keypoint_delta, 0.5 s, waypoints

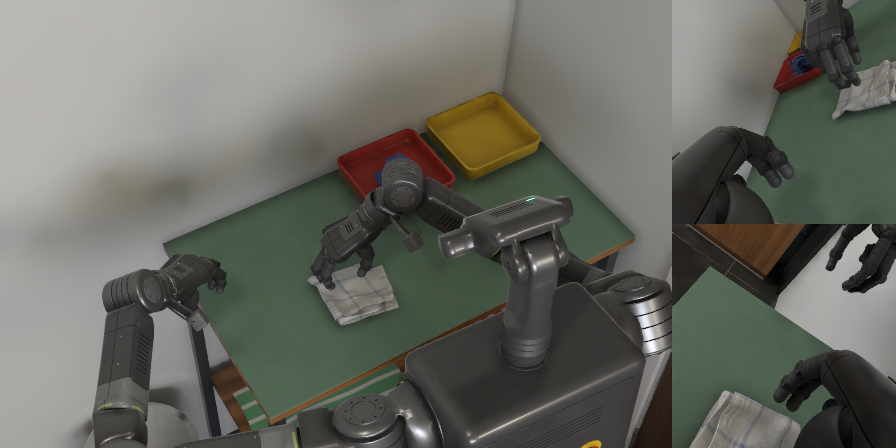R 6 1512 1172, -1 100 4, -94 0 -33, 44, tips 15 17 124, 24 76 125, 6 76 125, -10 40 66, -22 39 60. L -231 1457 1079, 10 98 18, -49 21 -85, 44, tips 15 -17 124, 24 -76 125, 6 -76 125, -10 -40 66, -21 -39 60. Base. Camera 1588, -1 76 65, 100 1 0

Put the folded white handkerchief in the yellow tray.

R500561514504500494498499486t500500500i500500500m500500500r500500500l500500500 L500500500498501496502499504t500500500i500500500m500500500r500500500l500500500 B500500500
